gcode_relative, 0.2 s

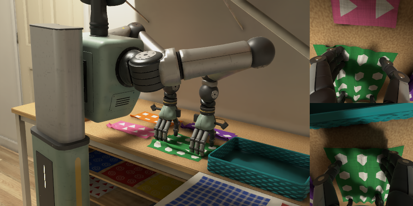R 426 -201 798, -1 0 -100, -99 -16 1, 98, tips 0 -59 146, 23 58 147, 0 57 147, -23 57 147. L 399 -20 798, 0 0 -100, 99 15 0, 91, tips 0 56 146, 23 -52 147, 0 -53 147, -23 -51 147. Base. Camera -649 -1022 1373, 66 69 -28, 73 -69 3

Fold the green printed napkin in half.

T1 G91 G1 X0.0 Y0.0 Z0.0 A0.0 B0.0 C0.0 S98.6
T2 G91 G1 X0.0 Y0.0 Z0.0 A0.0 B0.0 C0.0 S87.5
T2 M100 (thumb) 0.0 -1.4 -1.0
T2 M100 (index) 0.0 1.7 -0.5
T2 M100 (middle) 0.0 1.3 0.1
T2 M100 (ring) 0.0 1.7 -0.4
